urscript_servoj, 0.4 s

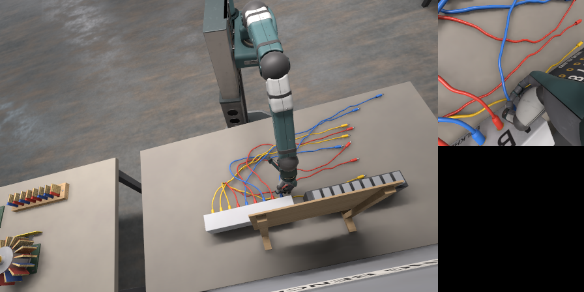R joints 80 75 70 18 -110, 129 -632 862, -49 -52 -70, 72 21 -66, 0, tips 18 37 106, 19 52 107, 6 45 62. Torso joints 817. Base. Camera 68 -921 2004, -18 43 -89, 98 3 -18
servoj([1.4043, 1.3018, 1.2268, 0.3228, -1.9239])
rq_move(255)
set_thumb([0.018, 0.037, 0.106])
set_index([0.019, 0.052, 0.107])
set_middle([0.006, 0.045, 0.062])
set_torso([0.817])
set_base([0.000, 0.000, 0.0000])

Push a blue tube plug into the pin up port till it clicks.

servoj([1.4059, 1.2796, 1.2766, 0.2863, -1.9273])
set_thumb([0.021, 0.058, 0.093])
set_index([0.023, 0.034, 0.095])
set_middle([0.006, 0.045, 0.063])
